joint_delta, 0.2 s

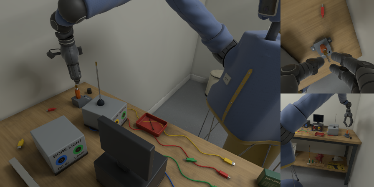R joints 132 1 -141 70 -73 49 -143, 910 -87 159, 1 -21 -98, 28 -94 20, 12, tips 0 -18 176, 15 17 178, -15 16 178. Torso joints 467. Base. Camera 715 666 552, -13 -83 -55, -99 13 3

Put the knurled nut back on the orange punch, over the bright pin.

R502499499499499502498501t500498500i500501500m500501500 B500500500
